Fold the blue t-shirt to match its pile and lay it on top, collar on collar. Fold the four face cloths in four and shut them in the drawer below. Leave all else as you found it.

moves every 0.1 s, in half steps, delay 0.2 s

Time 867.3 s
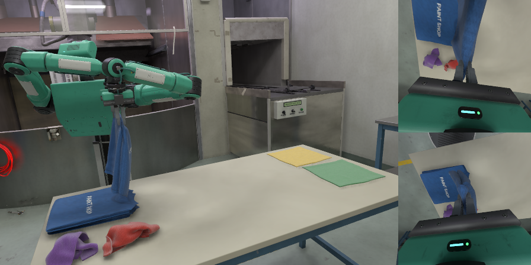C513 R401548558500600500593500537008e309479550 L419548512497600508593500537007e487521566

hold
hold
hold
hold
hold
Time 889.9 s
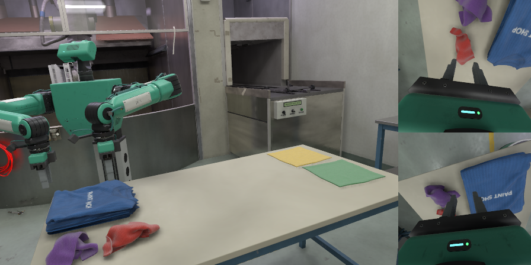C513 R353593481500600500472500596040e273531531 L418583463500600500464500593040e465517544

hold
hold
R497498503
R495498502
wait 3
R497498503 L495498502
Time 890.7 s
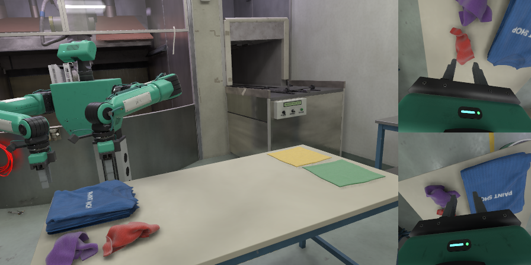C513 R353593481500600500472500596040e273531531 L418583463500600500464500593040e465517544

R492498503 L491498501 B500500501
R488498504 L487498501500502500500 B501501503
R483496504500502500500 L482496502 B502502505
R479498505500504500500 L478498500500502500500 B502502507
R476498508 L475498499500504500500 B503503508
R470498510500504500500 L466498500500504500500 B503504510
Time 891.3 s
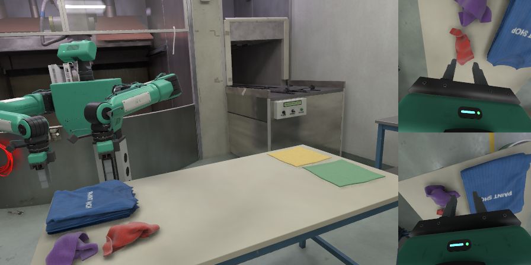C513 R352593481500600500473500596040e272530530 L418583463500600500464500593040e465517544

R464498510 L461498500500504500500 B504504511
R462498511500506500500 L458498499500506500500 B504504513
R455496511500506500500 L452496497500506500500e467496479 B504505514
R453498512500506500500 L449498498500506500500 B505506515
R450498513500506500500 L445496498500506500500 B506506517
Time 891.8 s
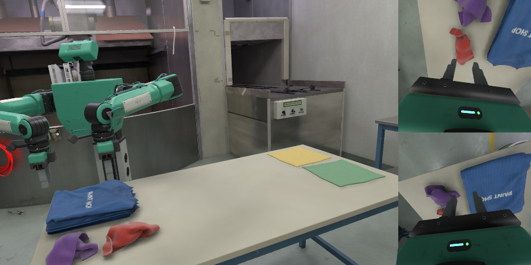C513 R352593481500600499472500596040e270530525 L418583463500600500464500593040e466517543

R446498512502508501500 L443498498500508500500 B506506518
R444498513502508501500 L439498496500508500500 B506507519
R440498516500508500500 L435496497498508499500e457500473 B506507520
R438498517500508500500 L432498498497508501500e455498472 B506507521
R434498516500508500500e443496515 L430498497499508502500 B507508522
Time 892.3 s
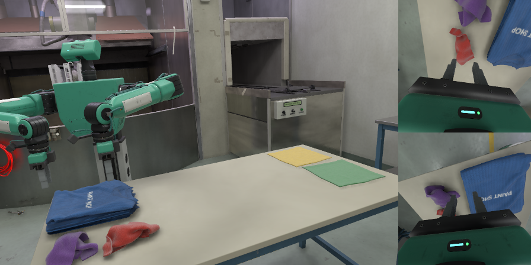C513 R352593481500600500472500596040e267529519 L418583463500600500464500593040e467516542

R434498516500508500500e444492517 L429496497500508500500 B507508523
R434498516500510500500 L427498496500510500500 B507508523
R432500517502510501500 L424500497500510500500 B507508524
R430494516500510500500 L423494494500510500500e447498471 B508509524
R431498519500510500500 L424498497500510500500e447500471 B508509525
